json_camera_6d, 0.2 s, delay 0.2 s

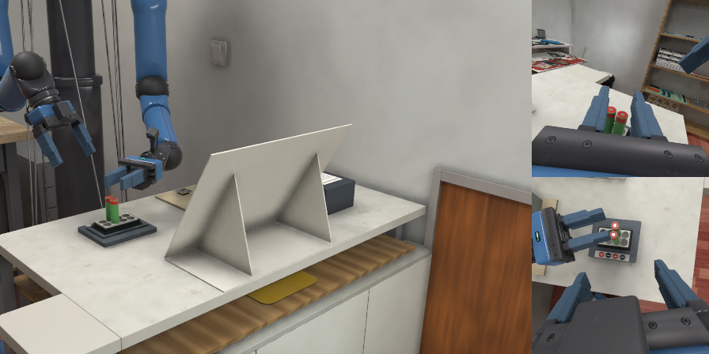R -442 -51 1373, 45 89 3, -46 26 -85, 94. L -341 11 1368, -38 29 -88, -92 -15 35, 33. Base. Camera 562, 4 -95 -31
{"right": {"position": [-0.442, -0.051, 1.373], "rotation": [0.767, -0.367, -0.527, -0.459, 0.261, -0.849], "gripper": 0.094}, "left": {"position": [-0.341, 0.011, 1.368], "rotation": [0.029, -0.944, -0.329, -0.923, -0.151, 0.353], "gripper": 0.033}, "base": [0.000, 0.000, 0.000]}

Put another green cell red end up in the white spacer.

{"right": {"position": [-0.442, -0.051, 1.373], "rotation": [0.766, -0.368, -0.527, -0.459, 0.261, -0.850], "gripper": 0.094}, "left": {"position": [-0.245, -0.018, 1.420], "rotation": [0.066, -0.868, -0.492, -0.929, -0.233, 0.287], "gripper": 0.033}, "base": [0.000, 0.000, 0.000]}
